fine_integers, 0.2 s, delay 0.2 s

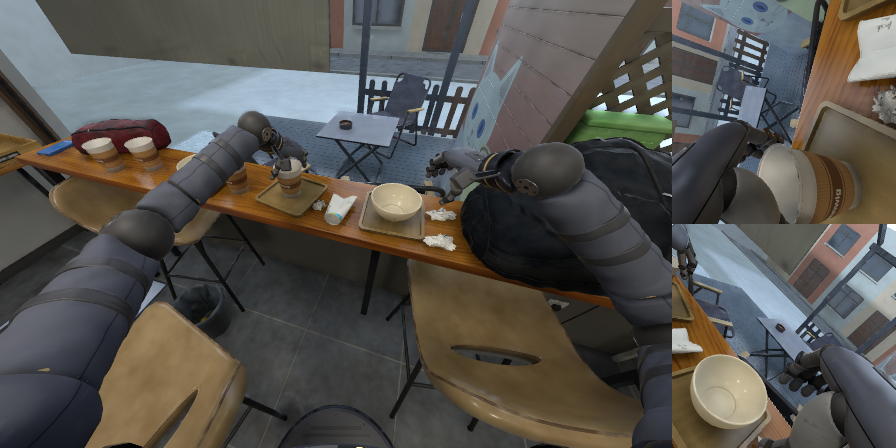R 564 -237 1186, 37 8 -93, 91 19 37, 60, tips 15 10 125, 21 84 125, 4 84 125, -12 85 122, -27 86 109. L 767 153 1105, 32 28 -90, -67 74 0, 96, tips 15 13 123, 21 -106 124, 4 -106 125, -13 -107 122, -28 -103 103. Base. Head 0 45. Camera 132 0 1494, 71 0 -71, 0 -100 0
56402,-23707,118645,18084,22286,4327,5991,1504,951,12453,2096,8439,12542,408,8444,12534,-1241,8490,12169,-2735,8649,10942,76698,15299,110532,-9722,25373,2140,9600,1496,1260,12271,2116,-10581,12418,406,-10642,12531,-1254,-10699,12168,-2761,-10344,10272,0,0,0,10,7847

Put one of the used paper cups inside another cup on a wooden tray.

56411,-23696,118647,18083,22286,4328,5980,1513,921,12453,2092,8441,12465,408,8462,12537,-1244,8472,12168,-2735,8653,10941,76670,15275,110461,-9723,25375,2143,7494,1500,-471,12454,2113,-9240,12547,407,-9365,12531,-1252,-9459,12173,-2760,-9277,10811,-1,0,-3,10,7845
